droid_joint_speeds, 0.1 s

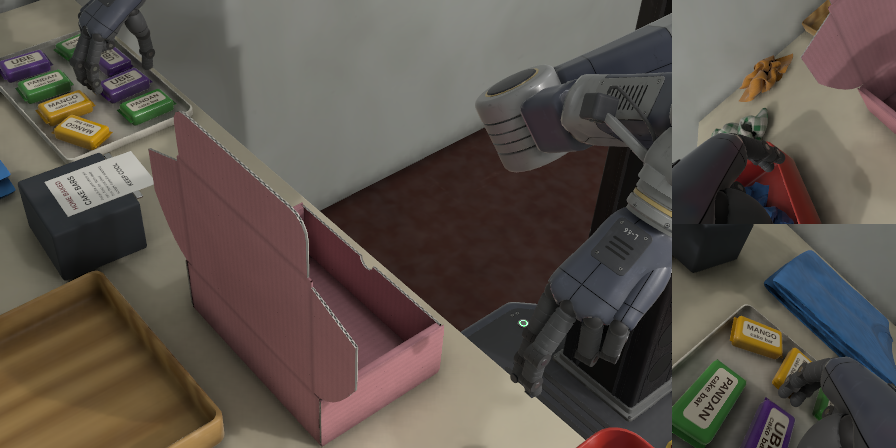R joints 83 57 -66 67 69 -64 -32, 478 -558 38, 0 0 -100, 100 4 0, 74, tips 15 3 125, 23 91 125, 6 91 125, -10 40 66, -21 39 60. L joints -33 62 65 117 -35 -106 -57, 460 279 183, 0 0 -100, -100 0 0, 96, tips 15 12 123, 23 -106 124, 6 -106 125, -10 -40 66, -22 -39 60. Torso joints 552. Base. Camera 979 612 846, -45 -59 -67, -79 61 0

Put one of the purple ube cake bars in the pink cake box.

[-0.02, -0.09, -0.01, -0.08, -0.03, 0.09, -0.08, 0.23, 0.000, 0.000, 0.000, 0.000, 0.000, 0.000, 0.000, 0.000, 0.000, 0.000, 0.000, 0.000, 0.000, 0.000, 0.000, 0.00, 0.00, 0.00, 0.00, 0.00, 0.00, 0.00, 0.00, 0.000, 0.000, 0.000, 0.000, 0.000, 0.000, 0.000, 0.000, 0.000, 0.000, 0.000, 0.000, 0.000, 0.000, 0.000, 0.001, 0.000, 0.000, 0.00]
